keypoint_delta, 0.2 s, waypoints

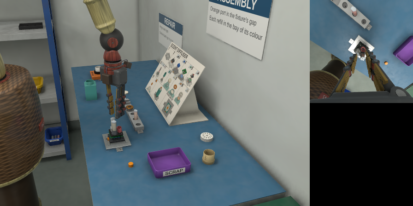R -147 532 991, 0 100 0, 84 0 -54, 29. Base. Camera 670, 0 45 89, 100 -1 0

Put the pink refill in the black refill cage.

R520500543500500499500500499 B500500500
